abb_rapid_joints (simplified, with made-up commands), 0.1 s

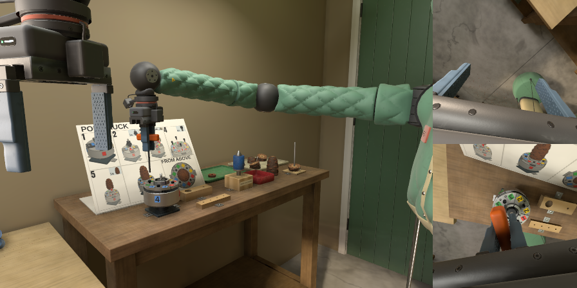R joints 93 16 -84 73 -89 97 -118, 907 51 205, 0 0 -100, -7 -100 0, 15. L joints -22 122 20 100 118 -80 19, 705 566 295, 0 0 -100, 0 -100 0, 110. Torso joints 627. Base. Camera 447 827 350, 30 -94 -16, -95 -30 -1
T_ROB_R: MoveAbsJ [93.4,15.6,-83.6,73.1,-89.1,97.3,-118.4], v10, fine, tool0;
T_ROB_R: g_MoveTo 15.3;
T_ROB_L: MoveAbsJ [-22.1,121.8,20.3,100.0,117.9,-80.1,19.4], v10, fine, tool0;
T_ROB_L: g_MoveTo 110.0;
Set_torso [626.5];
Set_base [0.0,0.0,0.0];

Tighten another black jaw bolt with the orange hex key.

T_ROB_R: MoveAbsJ [93.6,15.3,-83.4,72.3,-89.1,97.7,-144.8], v50, fine, tool0;
T_ROB_R: g_MoveTo 6.0;
T_ROB_L: MoveAbsJ [-22.2,121.8,20.3,100.0,117.9,-80.0,19.4], v10, fine, tool0;
